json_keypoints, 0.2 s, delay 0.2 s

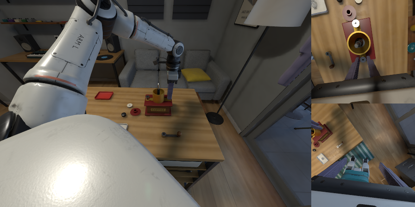R 370 -40 435, 0 0 -100, 0 -100 0, 128. L 528 370 125, 0 0 -100, 73 69 0, 30. Base. Head 47 42. Camera 127 61 507, 51 54 -67, 73 -68 0
{"right": {"points": [370.0, -39.8, 554.8, 369.9, 34.2, 434.8, 370.0, -113.8, 434.8]}, "left": {"points": [528.4, 369.4, 245.2, 546.2, 386.7, 125.2, 510.0, 352.6, 125.2]}, "base": [0.0, 0.0, 0.000], "head": [0.821, 0.732]}

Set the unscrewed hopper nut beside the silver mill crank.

{"right": {"points": [370.0, -39.8, 554.9, 369.9, 34.2, 434.9, 369.9, -113.8, 434.9]}, "left": {"points": [527.9, 369.4, 244.4, 552.8, 370.1, 124.4, 503.1, 369.3, 124.4]}}
